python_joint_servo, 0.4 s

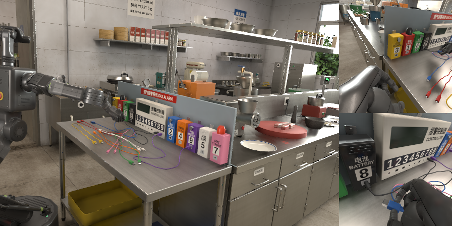R joints 47 80 -58 115 33 -81 135, 457 -488 55, 44 6 -89, 10 -100 -2, 4, tips 19 33 107, 19 58 109, 7 45 62, -10 43 55, -22 42 50. L joints 65 8 -31 57 79 -83 -3, 575 -17 135, -47 -47 -74, -71 70 0, 13, tips 15 -27 124, 15 -66 125, 6 -44 74, -10 -41 66, -21 -39 59. Torso joints 251. Base. Camera -1091 -1431 526, 92 34 -21, 36 -93 6
right.servo_j([0.826, 1.403, -1.011, 2.011, 0.575, -1.410, 2.362])
right.gripper.move(0.004)
right.move_thumb(0.019, 0.033, 0.107)
right.move_index(0.019, 0.058, 0.109)
right.move_middle(0.007, 0.045, 0.062)
right.move_ring(-0.010, 0.043, 0.055)
right.move_little(-0.022, 0.042, 0.050)
left.servo_j([1.139, 0.133, -0.534, 0.993, 1.383, -1.446, -0.047])
left.gripper.move(0.013)
left.move_thumb(0.015, -0.027, 0.124)
left.move_index(0.015, -0.066, 0.125)
left.move_middle(0.006, -0.044, 0.074)
left.move_ring(-0.010, -0.041, 0.066)
left.move_little(-0.021, -0.039, 0.059)
torso.move(0.251)
base.move(0.000, 0.000, 0.000)

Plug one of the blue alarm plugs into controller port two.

right.servo_j([0.914, 1.338, -1.041, 1.812, 0.649, -1.675, 2.559])
right.gripper.move(0.000)
right.move_thumb(0.019, 0.046, 0.100)
right.move_index(0.021, 0.045, 0.102)
right.move_little(-0.022, 0.042, 0.051)
left.servo_j([1.139, 0.133, -0.534, 0.994, 1.383, -1.446, -0.046])
left.move_index(0.015, -0.067, 0.125)
left.move_middle(0.006, -0.043, 0.074)
left.move_little(-0.021, -0.039, 0.060)
